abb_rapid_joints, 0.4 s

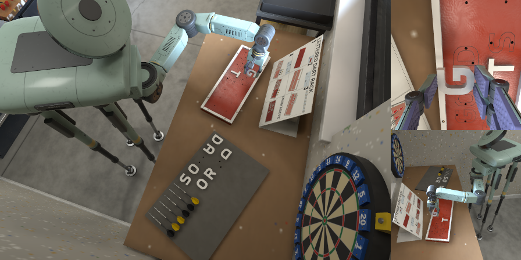R joints -57 102 80 91 77 100 93, 752 96 106, -1 -1 -100, -78 63 0, 49. Torso joints 607. Base. Camera 406 -584 1096, 2 37 -93, 99 -11 -3
MoveAbsJ [-57.1,102.0,80.3,90.6,77.1,99.5,93.3], vmax, fine, tool0;
g_MoveTo 48.9;
Set_torso [606.6];
Set_base [0.0,0.0,0.0];

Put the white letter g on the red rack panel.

MoveAbsJ [-55.3,100.1,83.9,73.1,82.0,98.9,109.0], vmax, fine, tool0;
g_MoveTo 35.4;
